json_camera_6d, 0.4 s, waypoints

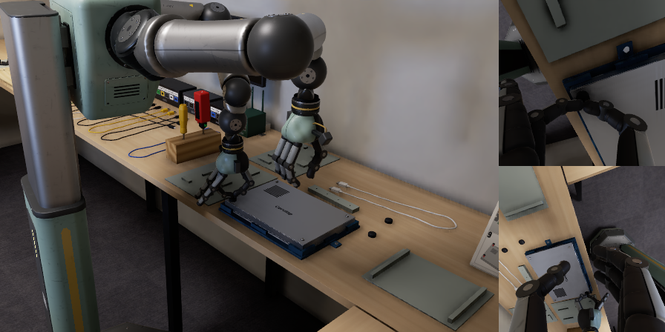R 115 18 1154, -2 91 42, -87 19 -46, 36, tips 0 -28 145, 23 26 146, 0 26 147, -23 26 147. L -48 89 1479, -1 91 42, 95 -12 28, 0, tips 0 11 128, 23 -97 134, 0 -5 130, -23 -100 131. Base. Camera 1532, 2 -91 -42
{"right": {"position": [0.115, 0.018, 1.154], "rotation": [0.500, 0.371, -0.782, -0.866, 0.190, -0.463], "gripper": 0.036, "thumb": [0.000, -0.028, 0.145], "index": [0.023, 0.026, 0.146], "middle": [0.000, 0.026, 0.147], "ring": [-0.023, 0.026, 0.147]}, "left": {"position": [-0.048, 0.089, 1.479], "rotation": [-0.301, -0.409, 0.861, 0.954, -0.115, 0.279], "gripper": 0.000, "thumb": [0.000, 0.011, 0.128], "index": [0.023, -0.097, 0.134], "middle": [0.000, -0.005, 0.130], "ring": [-0.023, -0.100, 0.131]}, "base": [0.000, 0.000, 0.000]}

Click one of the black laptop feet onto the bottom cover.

{"right": {"position": [0.115, 0.018, 1.154], "rotation": [0.500, 0.370, -0.783, -0.866, 0.190, -0.463], "gripper": 0.035, "thumb": [0.000, -0.028, 0.145], "index": [0.023, 0.026, 0.146], "middle": [0.000, 0.025, 0.147], "ring": [-0.023, 0.026, 0.147]}, "left": {"position": [-0.049, 0.088, 1.479], "rotation": [-0.301, -0.409, 0.861, 0.954, -0.115, 0.278], "gripper": 0.014, "thumb": [0.000, 0.021, 0.130], "index": [0.023, -0.102, 0.129], "middle": [0.000, -0.017, 0.131], "ring": [-0.023, -0.102, 0.129]}, "base": [0.000, 0.000, 0.000]}
